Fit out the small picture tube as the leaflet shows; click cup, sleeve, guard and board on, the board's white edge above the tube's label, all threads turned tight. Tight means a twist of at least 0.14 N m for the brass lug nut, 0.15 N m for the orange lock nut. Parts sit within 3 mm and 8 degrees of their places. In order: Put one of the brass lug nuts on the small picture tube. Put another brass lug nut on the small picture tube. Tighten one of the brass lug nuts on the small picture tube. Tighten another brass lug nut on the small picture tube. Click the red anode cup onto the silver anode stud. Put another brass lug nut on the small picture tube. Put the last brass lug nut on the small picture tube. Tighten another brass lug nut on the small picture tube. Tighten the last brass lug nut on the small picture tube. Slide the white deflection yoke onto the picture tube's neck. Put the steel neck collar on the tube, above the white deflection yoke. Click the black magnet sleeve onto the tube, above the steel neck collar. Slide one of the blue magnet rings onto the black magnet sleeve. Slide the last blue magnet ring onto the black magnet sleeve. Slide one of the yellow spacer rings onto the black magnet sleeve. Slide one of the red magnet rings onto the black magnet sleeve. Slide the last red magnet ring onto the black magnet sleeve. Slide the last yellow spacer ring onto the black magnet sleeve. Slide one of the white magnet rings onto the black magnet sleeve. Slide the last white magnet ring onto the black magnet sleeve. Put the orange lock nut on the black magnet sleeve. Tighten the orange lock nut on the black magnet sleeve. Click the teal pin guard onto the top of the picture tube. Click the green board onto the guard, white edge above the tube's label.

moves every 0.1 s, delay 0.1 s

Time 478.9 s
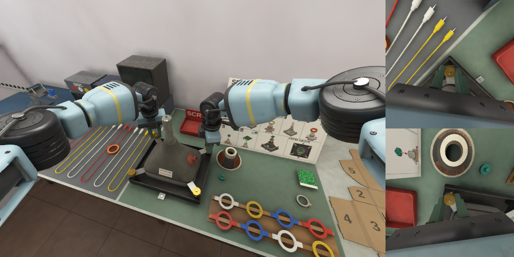C544 R514625345499600501512501401025e566536297 L458624362500600500597500524024e421554296 E500544

hold
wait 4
R501501499499502499517 L501500500500502500518
R501502500 L500501500
hold
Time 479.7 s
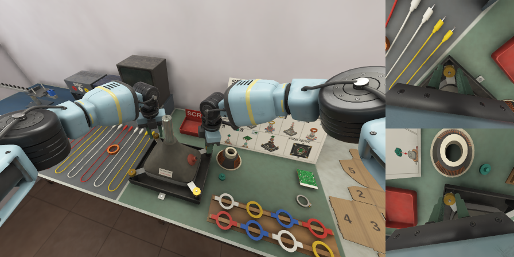C544 R514625345499600500511501401033e566536297 L459624362500600500597500523040e421554296 E500544

L499500500
R499499500
hold
hold
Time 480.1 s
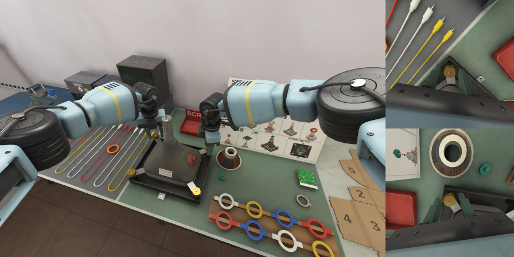C544 R514625345500600500510500401042e565537297 L458624362500600500597500522042e421554296 E500544

hold
R500488500501495501500 L500484500500499500500
R499477500501488503500 L500465500500498500514
R500477501502477505500 L500451500500496500500
R501485500503468506524 L500447497500495500500
